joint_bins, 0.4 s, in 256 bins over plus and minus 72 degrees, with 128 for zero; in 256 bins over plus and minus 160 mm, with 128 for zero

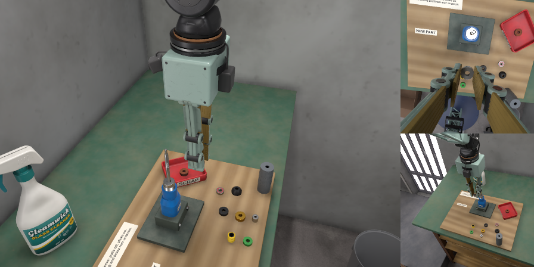R joints 2 24 107 0 49 -2, 720 -18 275, 0 0 -100, 0 -100 0, 23. Torso joints 148. Camera 555 454 727, 25 -74 -62, -95 -32 0

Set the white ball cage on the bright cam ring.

128 133 110 128 141 128 26 128
